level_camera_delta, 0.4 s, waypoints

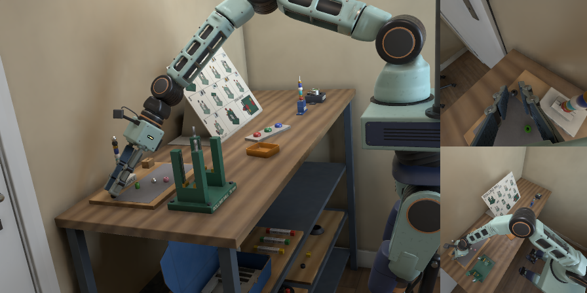R -330 471 1212, -57 75 -34, -51 0 86, 25. Base. Camera 516, -4 31 95, 99 12 0

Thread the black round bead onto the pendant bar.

R500503500500500500500
